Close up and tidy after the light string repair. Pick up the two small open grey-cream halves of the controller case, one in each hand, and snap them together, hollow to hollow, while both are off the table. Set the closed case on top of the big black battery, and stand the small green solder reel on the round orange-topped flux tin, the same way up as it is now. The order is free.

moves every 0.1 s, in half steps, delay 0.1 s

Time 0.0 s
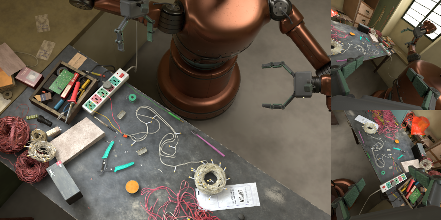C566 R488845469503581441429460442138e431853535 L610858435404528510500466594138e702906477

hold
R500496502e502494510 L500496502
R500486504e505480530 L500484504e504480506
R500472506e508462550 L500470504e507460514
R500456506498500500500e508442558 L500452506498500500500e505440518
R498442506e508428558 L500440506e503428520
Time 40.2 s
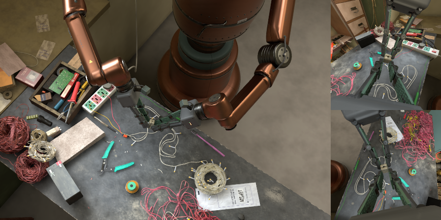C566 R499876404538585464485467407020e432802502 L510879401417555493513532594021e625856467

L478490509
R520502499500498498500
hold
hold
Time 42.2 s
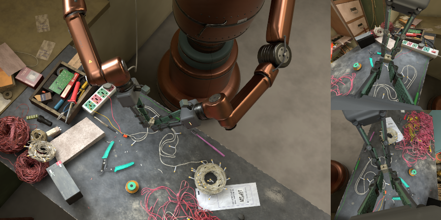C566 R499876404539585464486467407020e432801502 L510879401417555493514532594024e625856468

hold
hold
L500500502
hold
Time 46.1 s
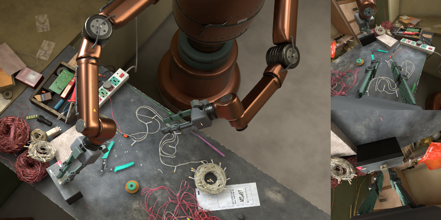C566 R424890350442565450565500424020e454818464 L520877401417555493514532594042e634857467

R500512500
R500514500
R500498500
hold
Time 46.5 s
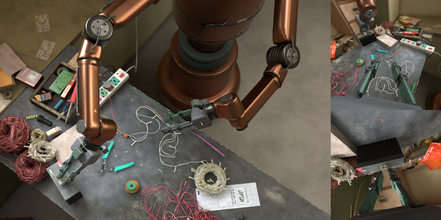C566 R424890350442564450565499424020e455818464 L520877401417555493514533594042e634857467

hold
hold
hold
hold
R500498502500500500521
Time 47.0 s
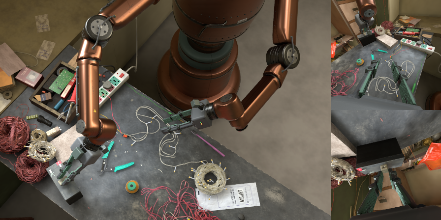C566 R424890350442565450565500424020e455818464 L520877401417555493514532594042e634857467

hold
hold
hold
R502498500
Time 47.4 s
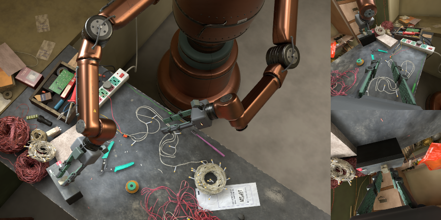C566 R424890350442565450565500424037e454818464 L520877401417555493514532594042e634857467

hold
R502494502
R504488504
R508474508
R514458511
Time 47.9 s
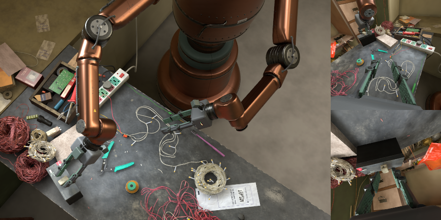C566 R424889350442565450565500424041e454817465 L520877401417555493514532594042e634857467

R523438519
R529418527
R537404532
R539400534
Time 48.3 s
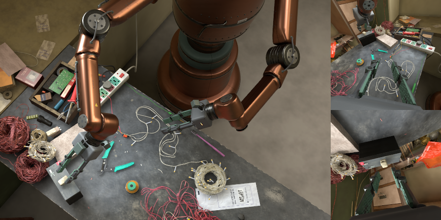C566 R428880353442564450565500424041e451811469 L520877401417555493514532594042e634857467

R537410532
R529430525
R519454517
R510474510
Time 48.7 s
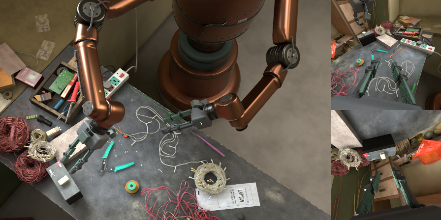C566 R434866358442564450565499424041e449805473 L520877401417555493514532594042e634857467

hold
hold
hold
hold
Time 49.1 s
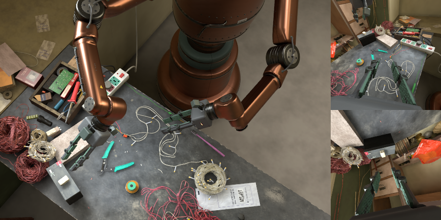C566 R434864359442565450565500424042e448804474 L520877401417555493514532594042e634857467

hold
hold
hold
hold
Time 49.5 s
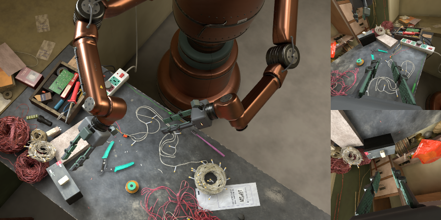C566 R434864359442565450565500424042e448804473 L520877401417555493514532594042e634857467

hold
hold
hold
hold
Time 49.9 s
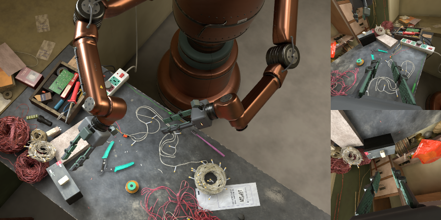C566 R434864359442565450565500424042e448804473 L520877401417555493514532594042e634857467

done
